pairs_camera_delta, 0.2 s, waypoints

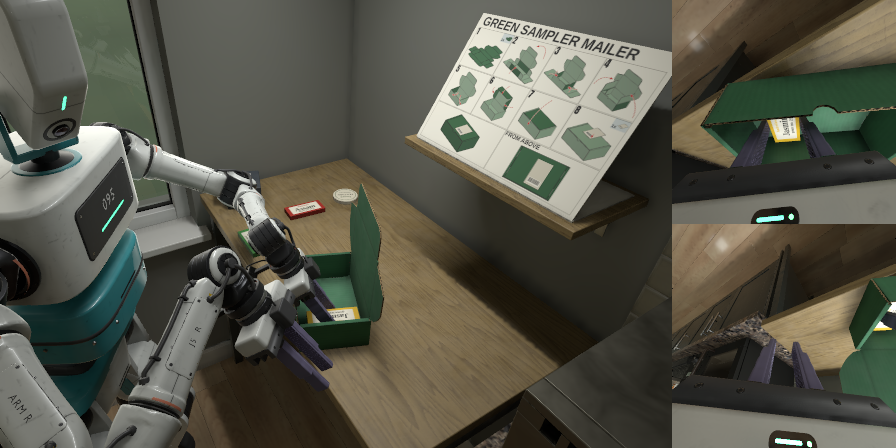R -24 251 755, 60 71 38, 14 -55 82, 30. L -13 212 1026, 49 71 50, -14 -50 85, 55. Base. Camera 775, 2 -83 -56

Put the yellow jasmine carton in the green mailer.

R: position x=+0 y=+0 z=+0 | L: position x=+0 y=+2 z=+1 rotation rx=+0.0 ry=+0.0 rz=-0.1 grip=+15
